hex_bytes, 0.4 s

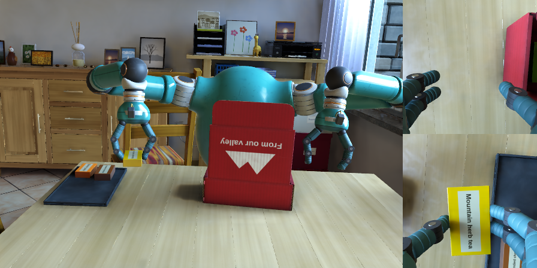R -180 316 1022, 1 98 -21, -99 -1 -13, 45, tips 0 -31 145, 12 31 147, -12 31 146. L 357 315 1014, -13 96 -24, -99 -10 13, 74, tips 0 46 145, 12 -45 146, -12 -45 146. Base. Camera 422, 1 24 97, 100 -3 0

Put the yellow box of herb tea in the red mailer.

75C3867B07D08088D1C2D80080080080080080080080080080080080080080080069A800800800800800800800800800800800800
